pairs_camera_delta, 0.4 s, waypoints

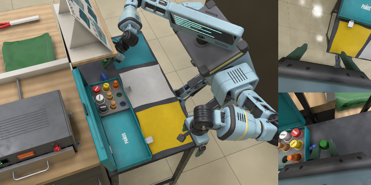R -192 -163 1540, -69 59 41, -37 -78 50, 26. L 218 205 1140, -5 56 83, -35 -79 51, 110. Base. Camera 1278, 5 -56 -83

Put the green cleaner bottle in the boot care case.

R: position x=+62 y=+14 z=-20 rotation rx=+0.1 ry=+0.1 rz=-0.1 grip=-6 | base forward=+0 left=+0 turn_left=+0.0
